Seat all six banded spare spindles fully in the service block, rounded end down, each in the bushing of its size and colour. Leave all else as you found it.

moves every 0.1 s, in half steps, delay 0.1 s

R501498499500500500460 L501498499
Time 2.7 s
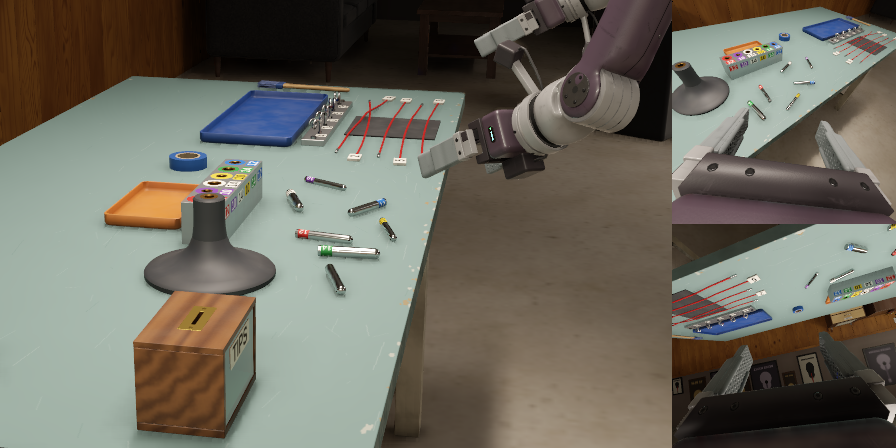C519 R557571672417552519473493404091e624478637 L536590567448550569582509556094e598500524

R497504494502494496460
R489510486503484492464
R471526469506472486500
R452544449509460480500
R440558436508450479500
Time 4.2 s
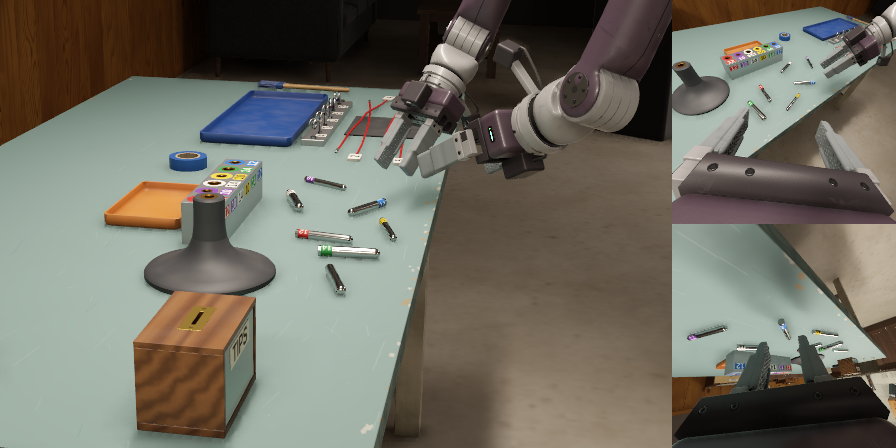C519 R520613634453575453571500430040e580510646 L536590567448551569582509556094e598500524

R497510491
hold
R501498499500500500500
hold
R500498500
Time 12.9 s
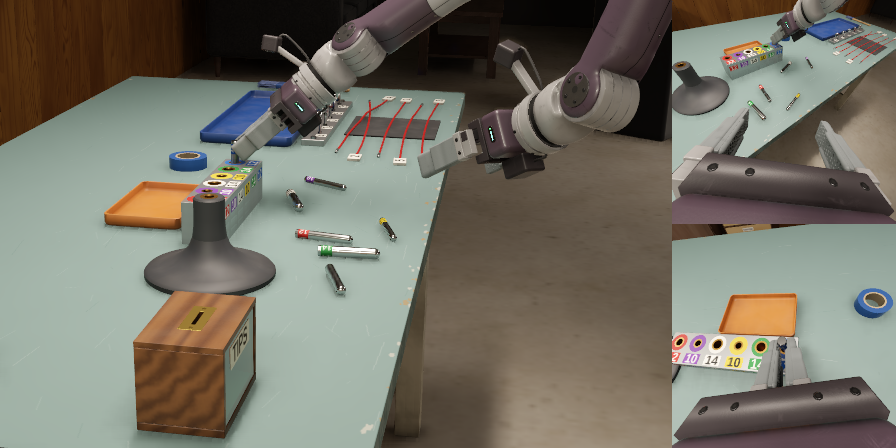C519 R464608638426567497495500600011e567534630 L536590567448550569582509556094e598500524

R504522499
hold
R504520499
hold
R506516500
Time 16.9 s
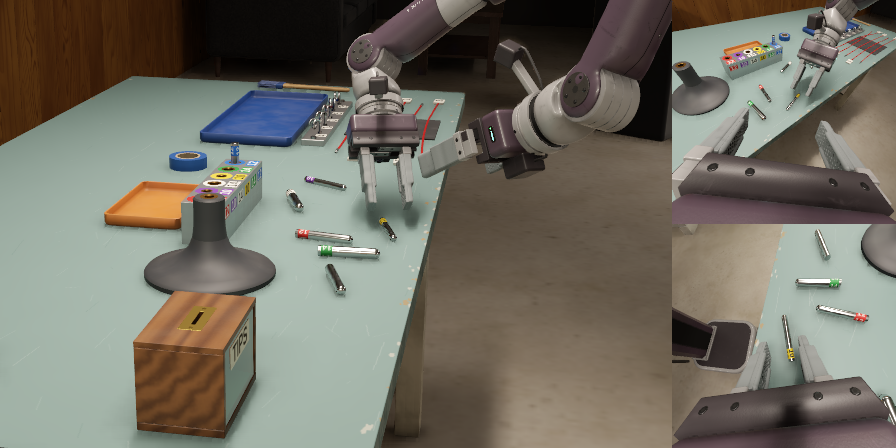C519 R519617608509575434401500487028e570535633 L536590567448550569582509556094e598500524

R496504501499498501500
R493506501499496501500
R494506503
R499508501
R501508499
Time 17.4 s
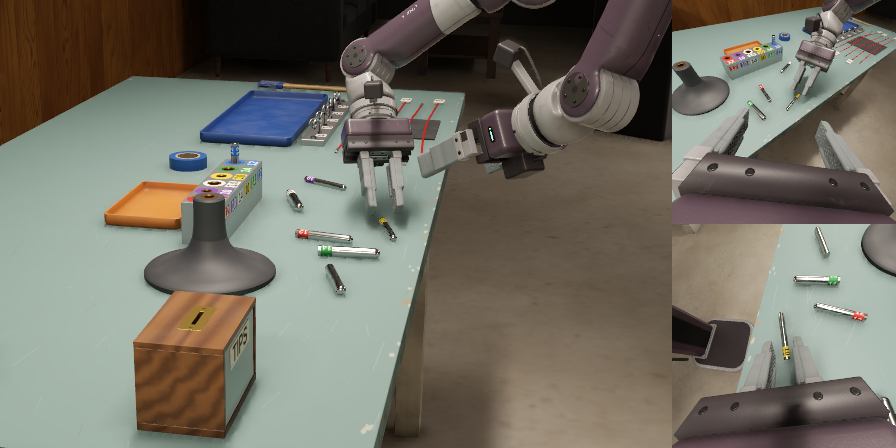C519 R518619608510574434401500485027e569539633 L536590567448551569582509556094e598500524

R501510499
R501510499
R501508499
R503506497
R503504497
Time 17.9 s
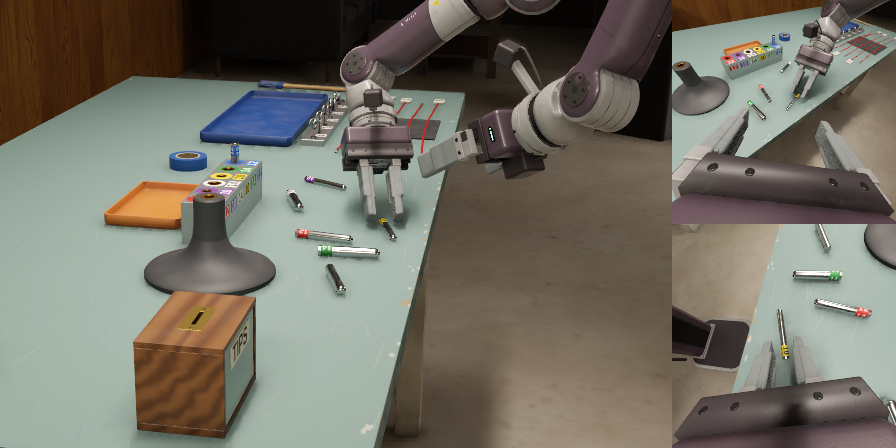C519 R518622608510574434401500485027e568541633 L536590567448551569582509556094e598500524

R504504499
R503504500
R501506499
R503498500
hold
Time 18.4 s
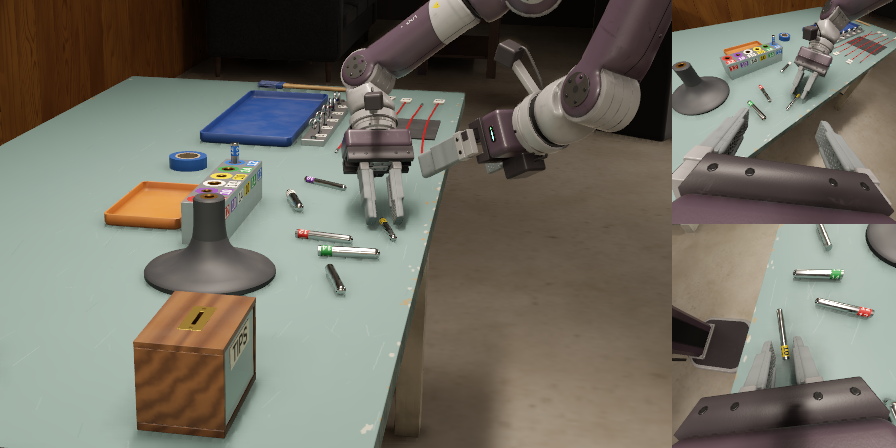C519 R518622608510574434401500485027e568541633 L536590567448550569582509556094e598500524

hold
hold
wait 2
R500498500500500500473
hold
hold
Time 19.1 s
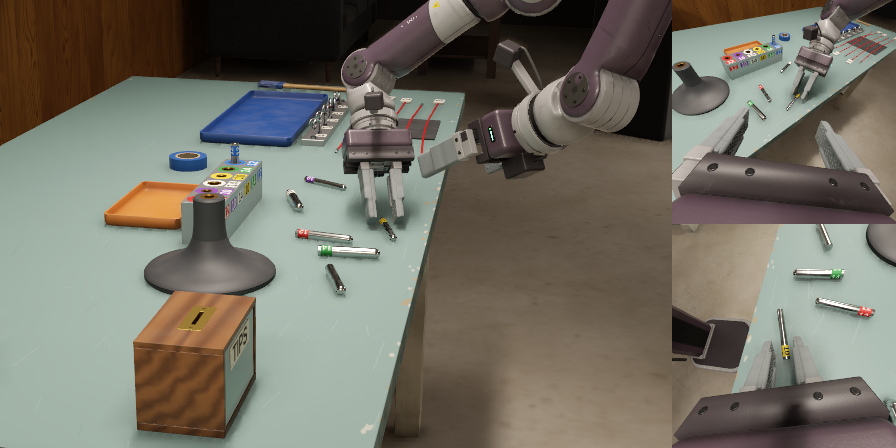C519 R518622608510574434401500485009e568541633 L536590567448550569582509556094e598500524

hold
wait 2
R501480499499502499500
R500462500502508496500
R496450501506526486500
R490448501508544476500
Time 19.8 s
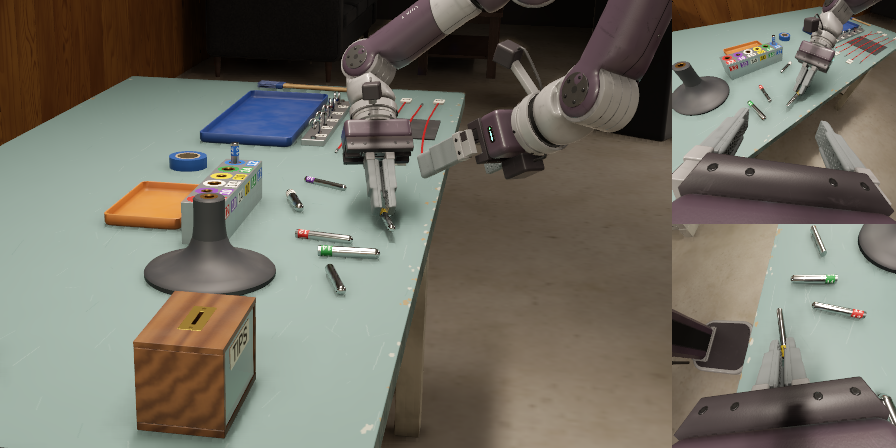C519 R517615608506576435400507499009e569535633 L536590567448550569582509556094e598500524

R482450504508560468500
R474454505508568465500
R470458506505570465500
R469462508504572466500
R469468508501574466500
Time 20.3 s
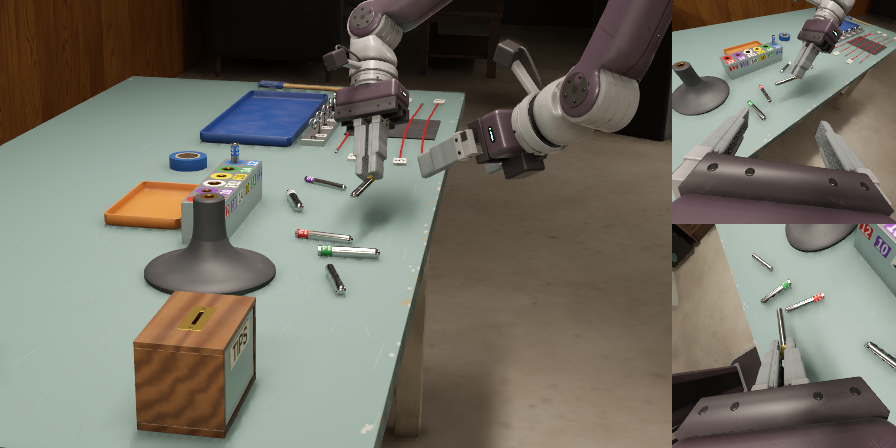C519 R509604610491579440425535557009e572524632 L536590567448550569582509556094e598500524

R467470506500574467500
R467472506497574467500
R466472508495574469500
R466476508492576471500
R464476506491576473500
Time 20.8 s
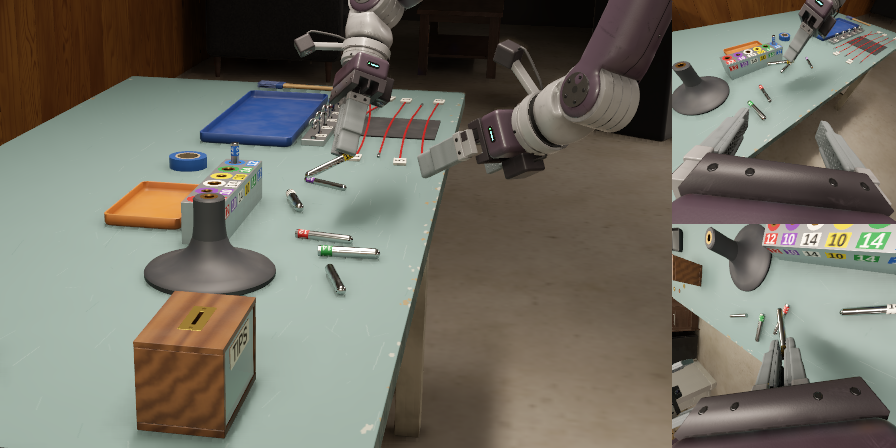C519 R500598612476581447490552585009e573518630 L536590567448550569582509556094e598500524

R464478506487576474500
R466478508484574474500
R464480509482574475500
R464480509481576477500
R466482508478576480500
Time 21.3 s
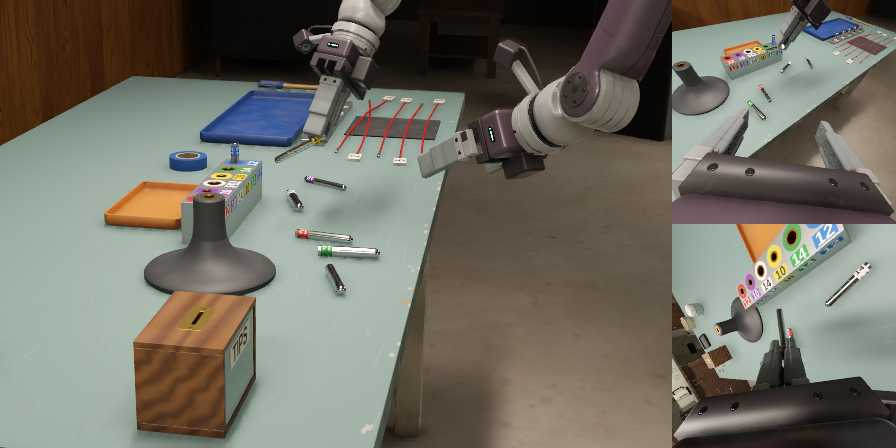C519 R491594614463581456550558565009e573514629 L536590567448551569582509556094e598500524

R466484508474574481500
R463484507472574482500
R464488509471574484500
R464486509469574485500
R464488509468572486500
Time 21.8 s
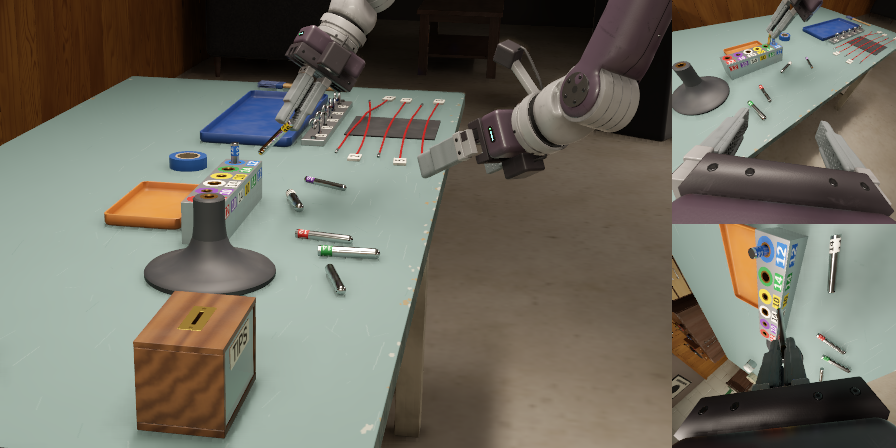C519 R481591616449579466583555502009e572514627 L536590567448551569582509556094e598500524

R464488506465572489500
R464490506463572490500
R464492506459570492500
R464494509459568495500
R464498509458568496500
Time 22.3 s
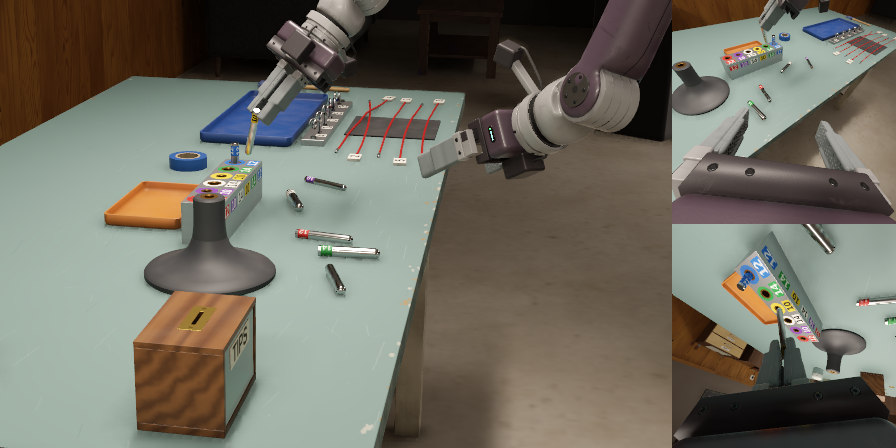C519 R470589618436573478562533429009e570515625 L536590567448551569582509556094e598500524

R464500506456568497500
R467504503456562500500
R472508502460554502500
R479510504469542502500
R486510502479528501500
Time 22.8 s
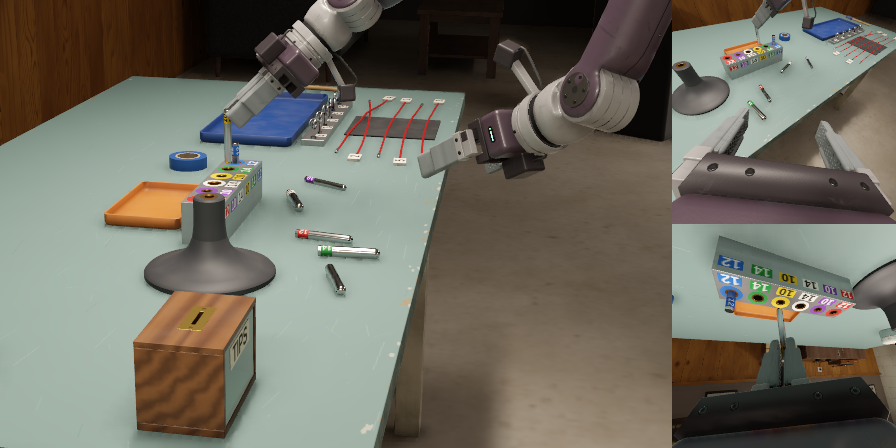C519 R462591620427568487520503402009e566520622 L536590567448551569582509556094e598500524

R494506500487514501500
hold
R503498500500502500500
hold
hold
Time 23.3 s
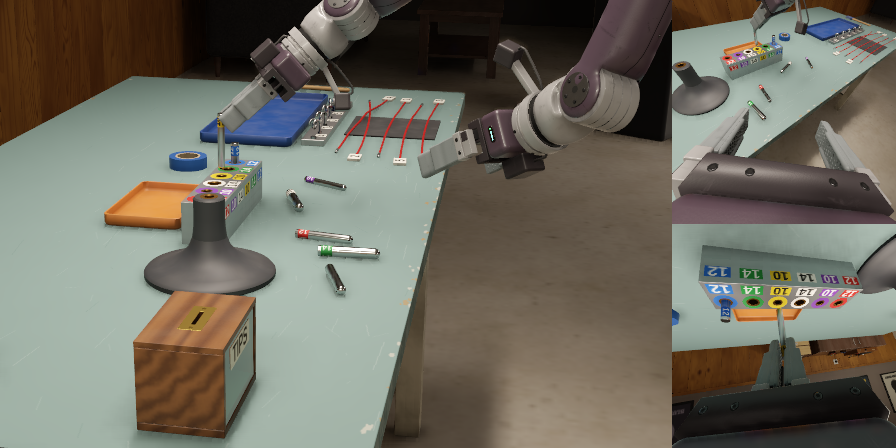C519 R461592620427567488516500401009e566522622 L536590567448550569582509556094e598500524

hold
R503500500
R503504500500500503500
R503508500
R501512501
R503520500
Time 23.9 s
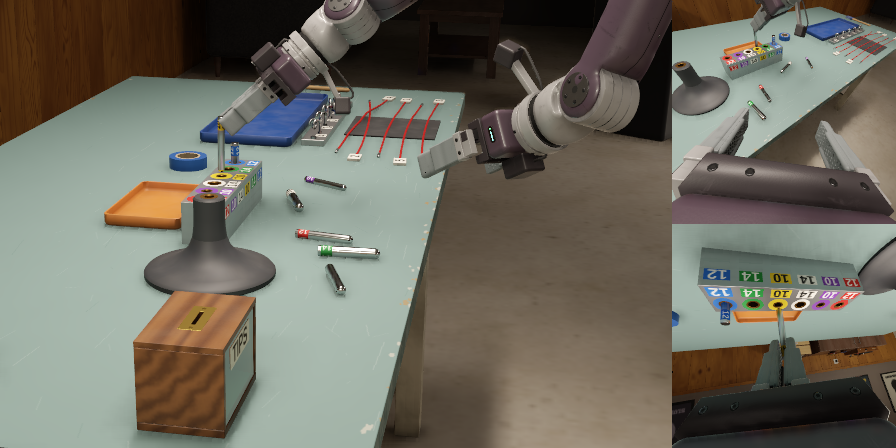C519 R461594620426566489516500401009e565523622 L536590567448550569582509556094e598500524

R503526500
R503530500
R503532500
R503534500
R503534500
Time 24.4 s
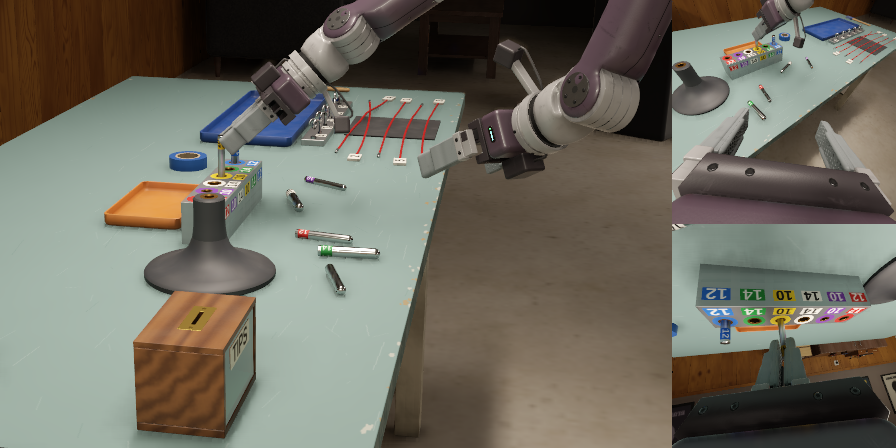C519 R461602620426566488516500401009e564529622 L536590567448550569582509556094e598500524

R503530500
R503526500
R503520500
R503522500
hold
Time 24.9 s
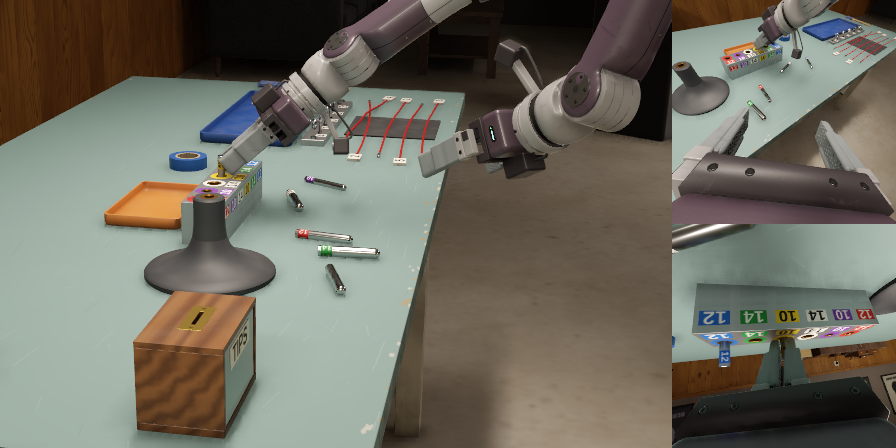C519 R461607620425565488516500401009e564535622 L537590567448550569582509556094e598500524

R506522500
R506518500
hold
R506516500
hold
hold
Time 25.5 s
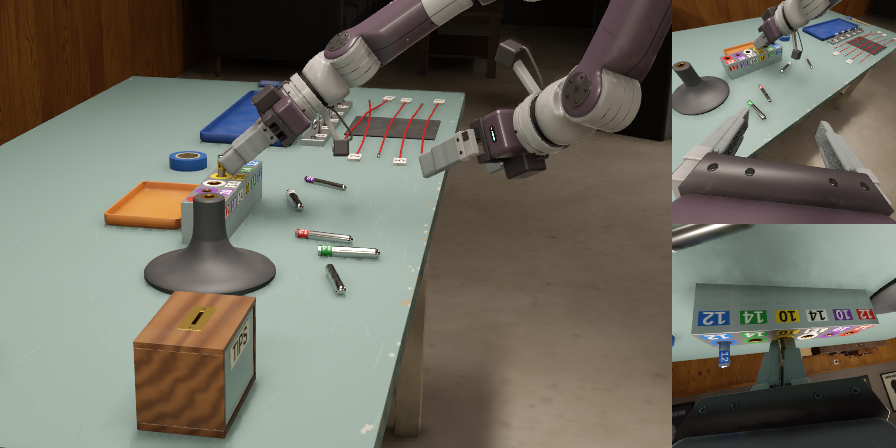C519 R461607620425565488516500401009e564535622 L537590567448550569582509556094e598500524

R503504500500500497500
R506506500500500497512
hold
R506508500500500497500
hold
hold
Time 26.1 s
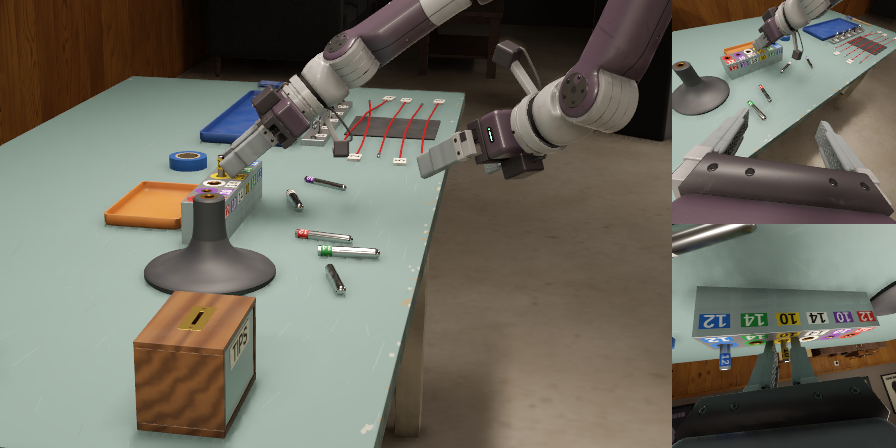C519 R461608620426566488516500401021e564534622 L536590567448550569582509556094e598500524

hold
R514488500
R528474504
R548458513501498499500
R570456522502496496540
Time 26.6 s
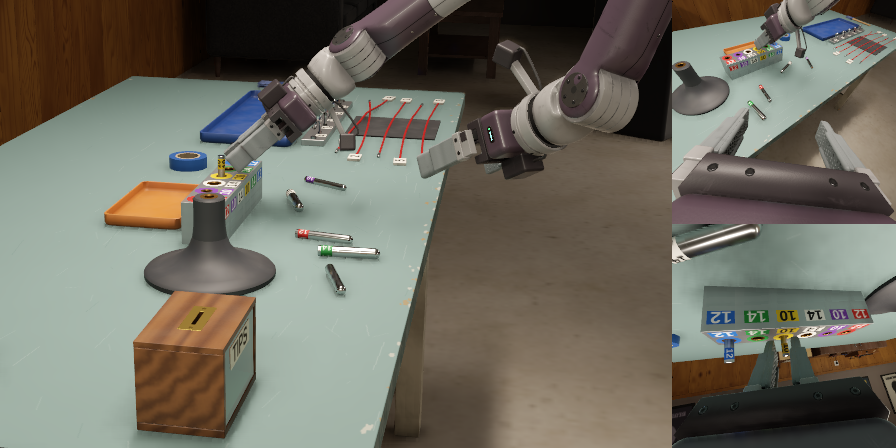C519 R468602621426566488516501401021e568528623 L536590567448550569582509556094e598500524

R585480535502496493540
R592516545502496490540
R581550548500494492537
R562570543500494494500
R535568528
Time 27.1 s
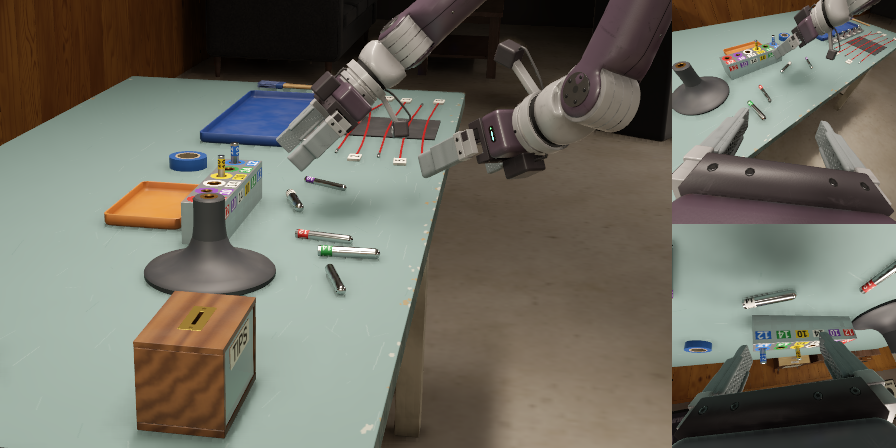C519 R486609631430570486520500402094e579525629 L536590567448550569582509556094e598500524

R512552513500498497500
R503530503
hold
hold
hold
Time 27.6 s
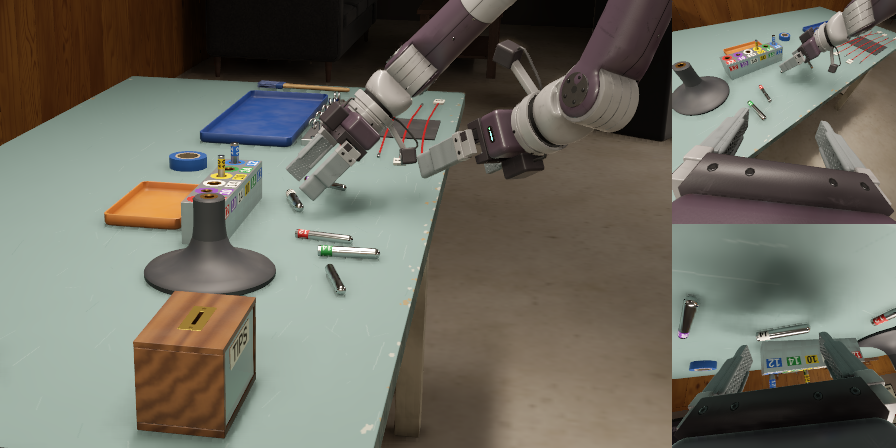C519 R487617633431571485521500402094e579530630 L536590567448550569582509556094e598500524

hold
R501502499
R502506496501502501500
R503508494
R502508496
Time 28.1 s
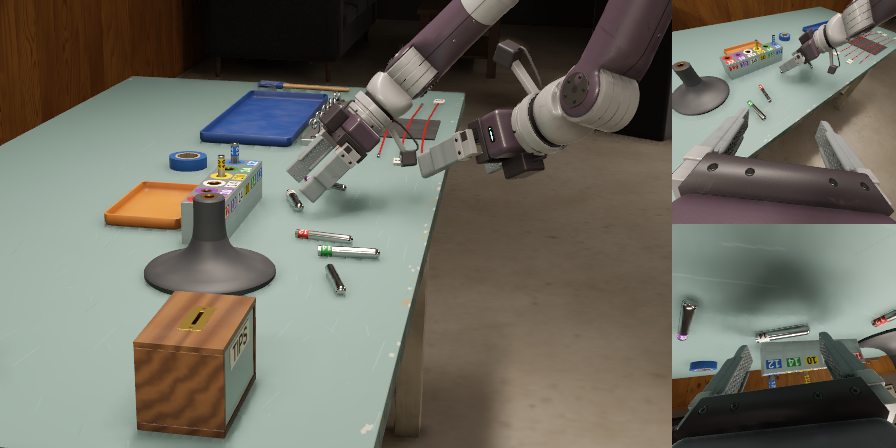C519 R487619632431571486520500402094e579532630 L536590567448550569582509556094e598500524

R499508499
R497510500
R497510500e497518500
R494506500e497516500 Le501504501
R494506500
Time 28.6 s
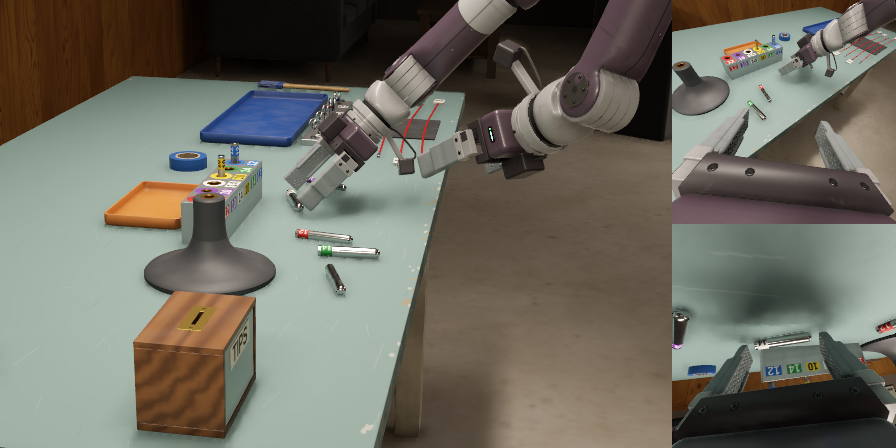C519 R486621632431571486520500402094e578535630 L536591567448551569582509556094e598500524

R494504500
R494506500
R493504501
R494504500
R494506500
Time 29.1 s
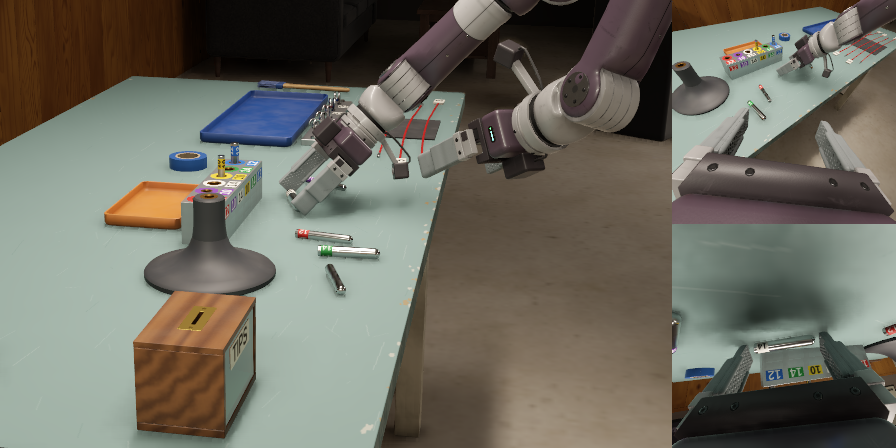C519 R484622632431571486521500402094e576537630 L536590567448550569582509556094e598500524

R501498499
hold
hold
hold
hold
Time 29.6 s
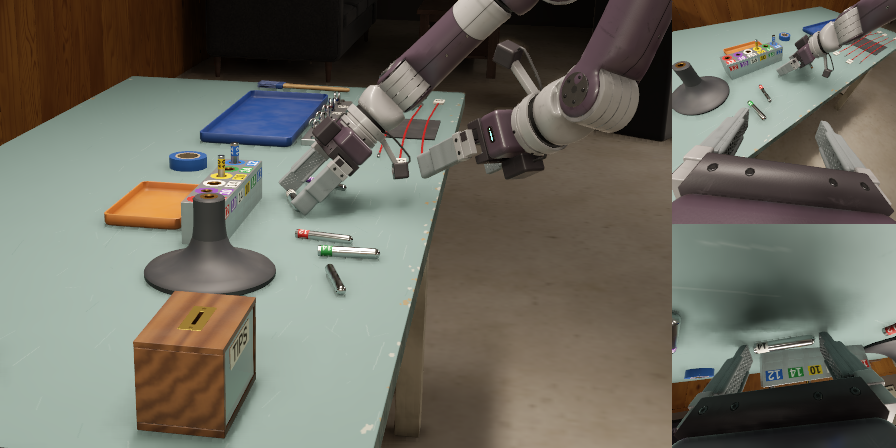C519 R484622632431571486521500402094e577537630 L536590567448550569582509556094e598500524

hold
R500500500500500500460
R501500501500502500460
R501498501500502500460
R503498500500500500490
R501498499500500500490
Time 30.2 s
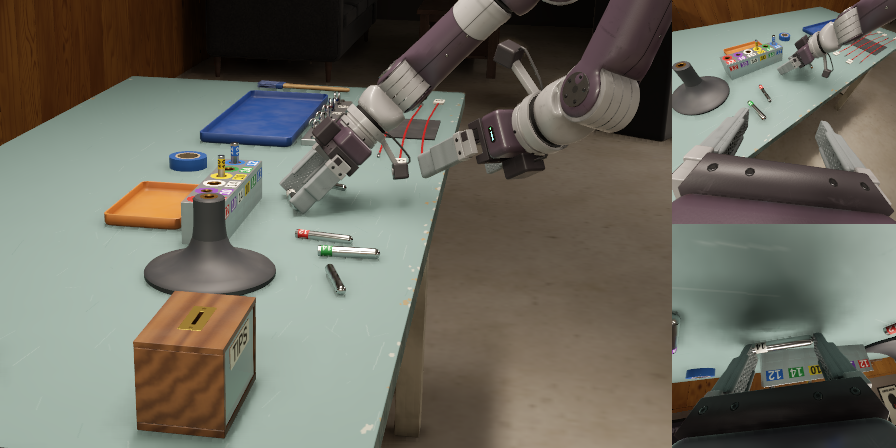C519 R484622632431571486520500402079e577537630 L536590567448551569582509556094e598500524

R501498499500500500490
hold
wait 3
R504482502500502500500
R508468500501508499500
R519458493500526494500
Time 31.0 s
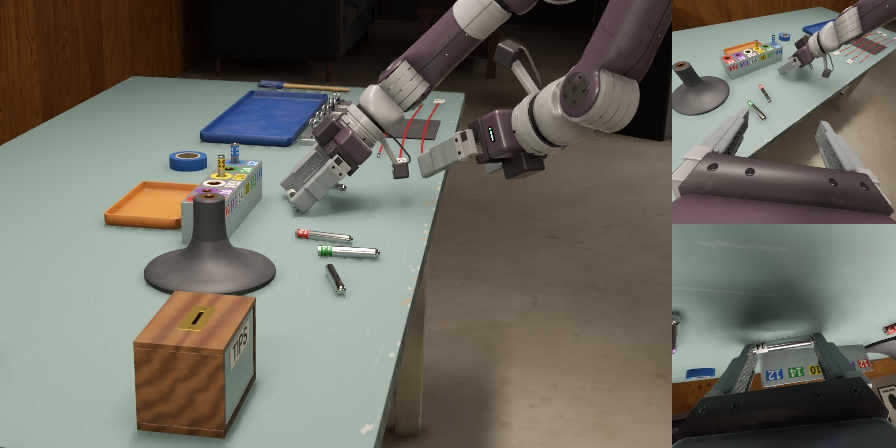C519 R485620633431571488518500402079e577533629 L536590567448551569582509556094e598500524

R527460485500544492500
R529470478500558492500
R528482471499566493500
R525496468500570497500
R522504468503570500500e493520432
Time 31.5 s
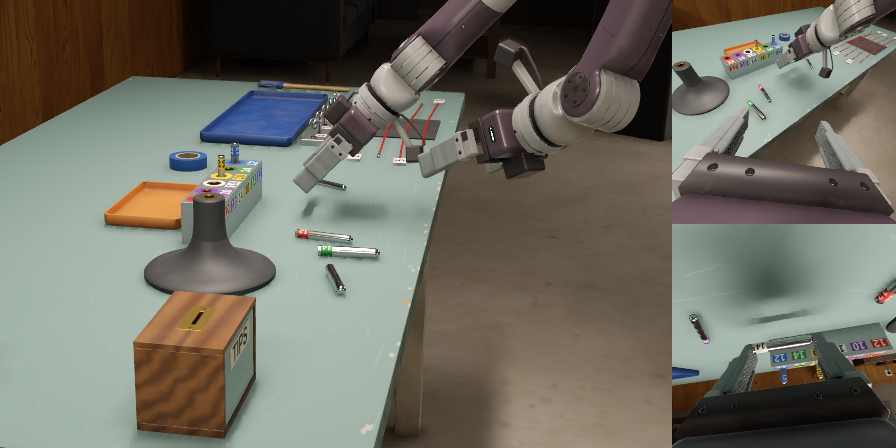C519 R490613628436575518473500404079e581526615 L536590567448550569582509556094e598500524

R519514471504564504500e482532437
R516522474504558507500
R513528482504544507500
R510528490503528506500
R506518497501512504500
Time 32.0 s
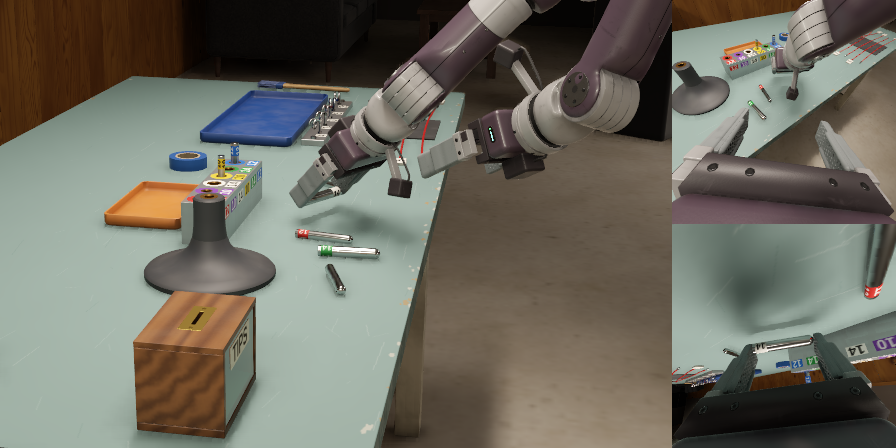C519 R494619622451571550430501429079e577536603 L536590567448550569582509556094e599500524

hold
hold
hold
R501500501
R501504501500502500500
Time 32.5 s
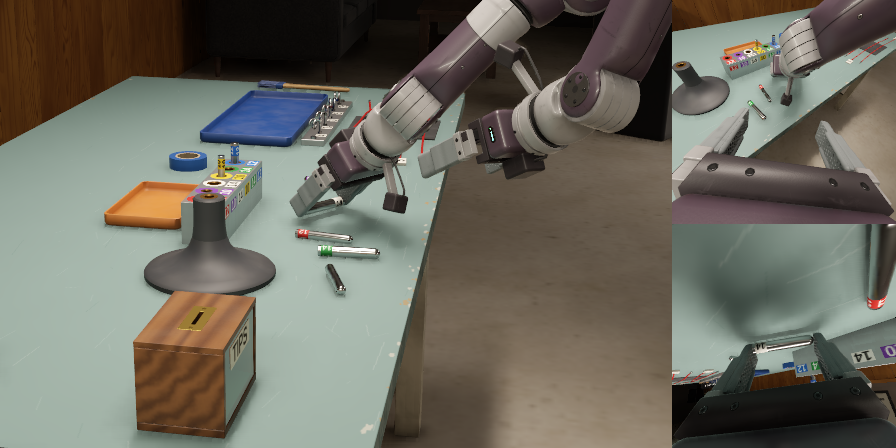C519 R494621622451571551428500431079e577537603 L536590567448550569582509556094e598500524

R501508501
R501508499
R503506500
R503504500
R503498500
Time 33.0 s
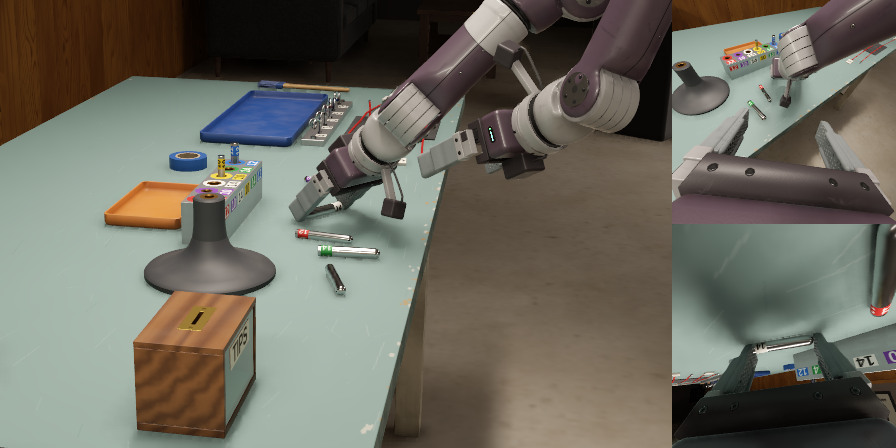C519 R494622621451570552427501431079e576539603 L536590567448550569582509556094e599500524

hold
hold
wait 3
R501498501500500500515
hold
hold
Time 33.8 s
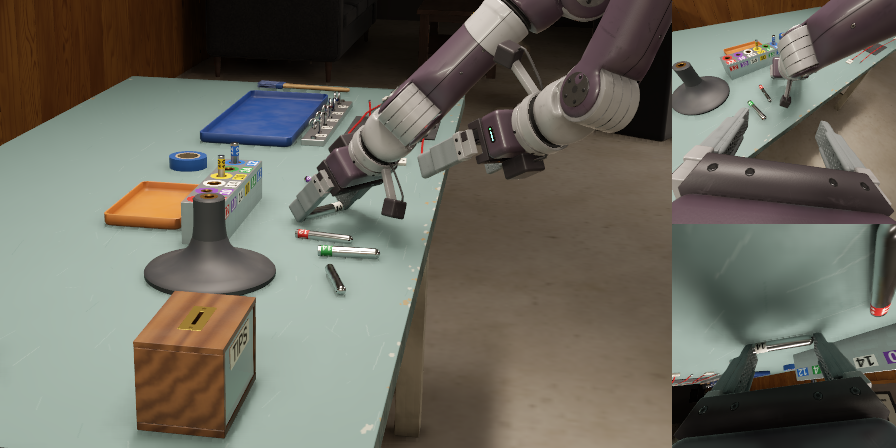C519 R494622622452571552427501431094e576539603 L536590567448550569582509556094e598500524

hold
R503478500500500500460
R503460500496502501460
R506466500477510499460
R508482500455520496490
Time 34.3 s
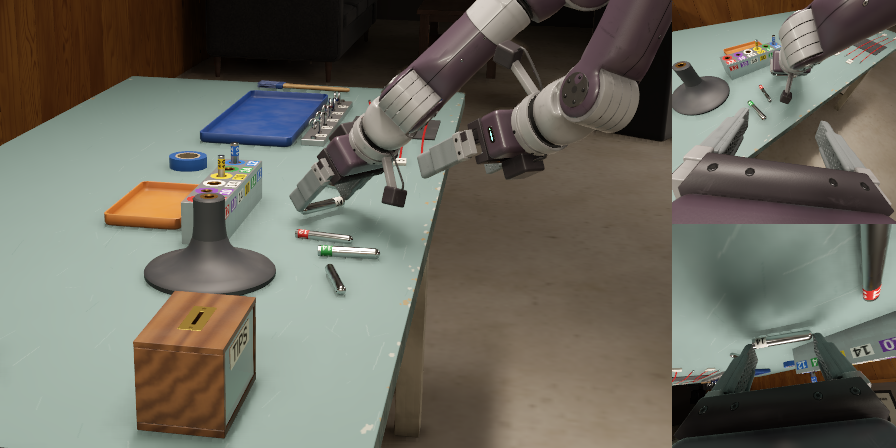C519 R495617621453574548425496434079e577533604 L536590567448550569582509556094e598500524

R508490500445526494490
R508494500444530493474
R510498502445534491500
R510498502449534493500
R508496500468522495500
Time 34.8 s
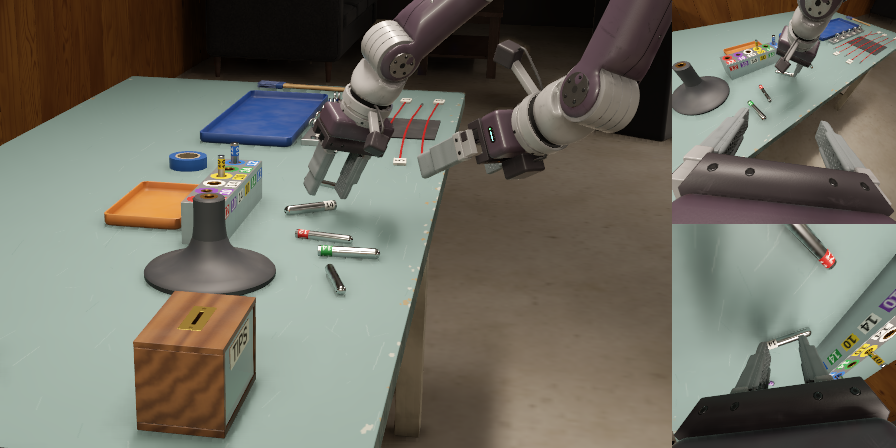C519 R497616622468593517409474467040e574524613 L536590567448550569582509556094e598500524

hold
hold
hold
hold
hold
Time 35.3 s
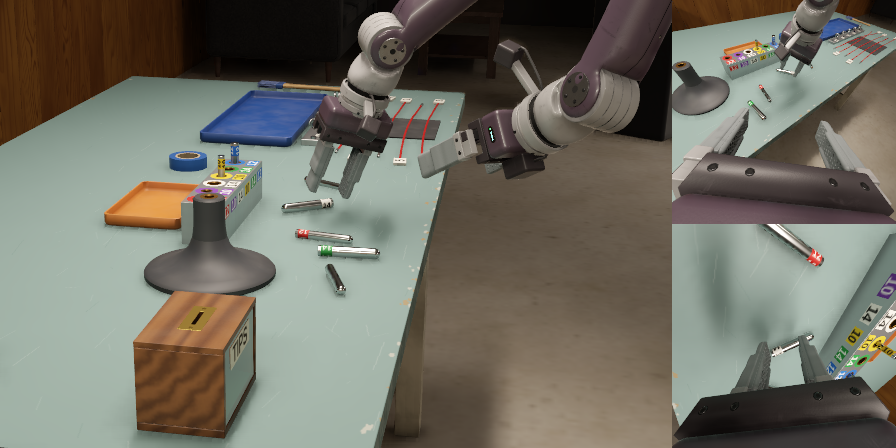C519 R497616621469594515408475469040e574524614 L536590567448550569582509556094e599500524

hold
R503494500493508501500
R503492500484518501500
R503492503472530502500
R504494507462540503500
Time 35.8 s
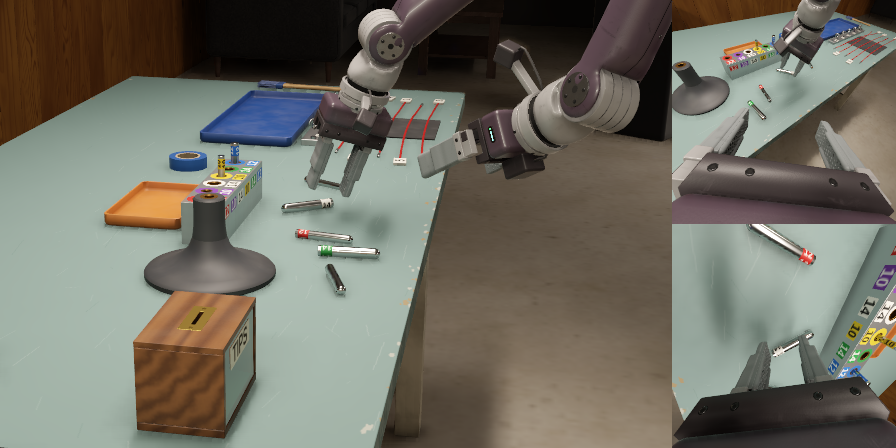C519 R498615622469595506405470488040e574523616 L536590567448550569582509556094e599500524

R504494510456548503500
R504496510455550504500
R503496511453552506500
R501496513455552507500
R500498514456552509500
